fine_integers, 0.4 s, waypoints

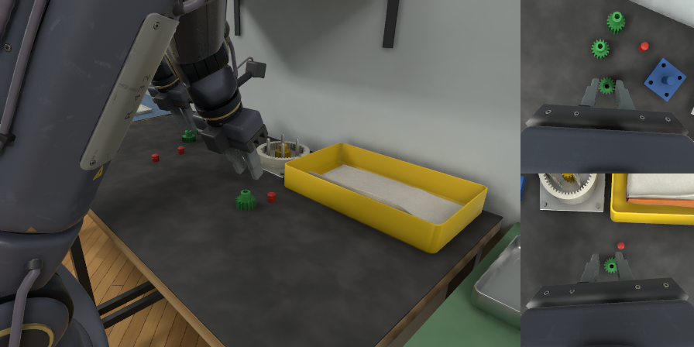R 463 -79 886, 43 3 -90, 8 -100 0, 28. L 580 272 867, 41 9 -91, 21 -98 0, 29. Base. Camera 60 -515 1144, 64 65 -41, 71 -71 -1
46347,-7866,88566,-30451,-1171,-6907,2825,58033,27175,86669,-30063,-3225,-6665,2909,0,0,0

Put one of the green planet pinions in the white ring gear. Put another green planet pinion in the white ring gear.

44838,-8812,86006,-30514,-1329,-6815,2825,58068,27106,86123,-30054,-3221,-6690,2909,-1,-1,0
